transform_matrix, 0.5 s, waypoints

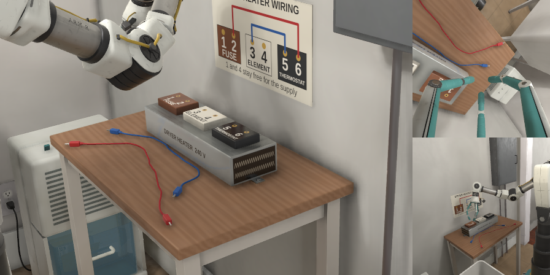R 533 224 188, -6 35 -93, -10 93 36, 36, tips 0 -24 200, 21 12 199, -21 12 199. Camera -251 -1286 719, 51 77 -40, 82 -57 -6
matrix: -0.994 -0.097 -0.059 0.533 -0.111 0.930 0.352 0.224 0.021 0.356 -0.934 0.188; gripper: 0.036; thumb: 0.000 -0.024 0.200; index: 0.021 0.012 0.199; middle: -0.021 0.012 0.199

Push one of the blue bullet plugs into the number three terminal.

matrix: -0.838 0.470 -0.278 0.527 0.356 0.856 0.374 0.271 0.414 0.214 -0.885 0.145; index: 0.021 0.012 0.200; middle: -0.021 0.012 0.200
